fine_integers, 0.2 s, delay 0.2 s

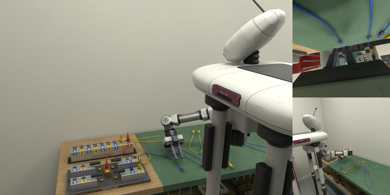R 559 108 53, -76 -3 -65, 4 -100 0, 26. Base. Camera -588 589 774, 93 -24 -29, -26 -96 -2
55895,10761,5250,28371,595,-13038,2559,0,0,0

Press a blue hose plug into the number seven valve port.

52522,10829,2787,28338,728,-13022,2559,3,5,1
